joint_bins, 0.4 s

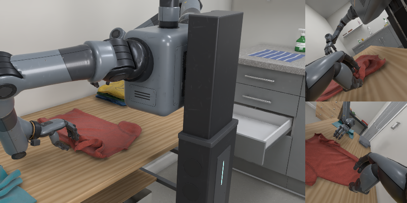R joints 105 85 -126 111 -34 33 109, 487 -160 955, 1 1 -100, 30 96 1, 40, tips 17 18 124, 26 75 124, 6 75 124, -15 75 121. L joints 57 85 -109 108 -3 53 44, 352 164 834, -15 -52 -84, 6 84 -53, 30, tips 17 -24 123, 26 -70 125, 6 -70 124, -15 -70 121. Torso joints 635. Base. Camera -498 900 1394, 52 -78 -34, -83 -56 2

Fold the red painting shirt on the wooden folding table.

128 128 128 128 128 128 128 107 128 128 128 128 128 128 128 128 128 128 128 128 123 120 129 125 132 124 122 80 128 128 128 128 128 128 128 128 128 128 128 128 128 128 128 128
